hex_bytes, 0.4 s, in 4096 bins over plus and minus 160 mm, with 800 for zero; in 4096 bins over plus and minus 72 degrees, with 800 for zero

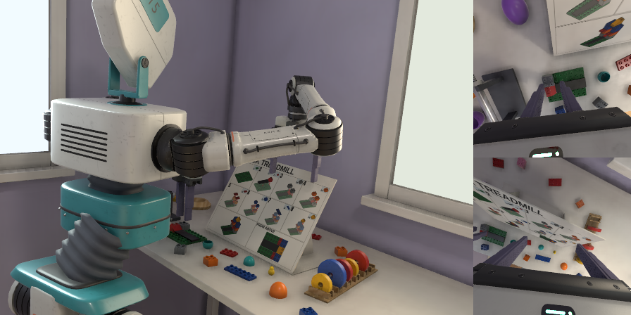R 193 320 1450, 0 100 0, 82 0 -57, 128. L -138 522 1602, 1 100 0, 61 0 -79, 41. Base. Camera 584, 1 19 98, 100 -7 0

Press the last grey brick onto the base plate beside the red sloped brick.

80080080080080080000053EC4F6E78017FAAF0A2E800800800
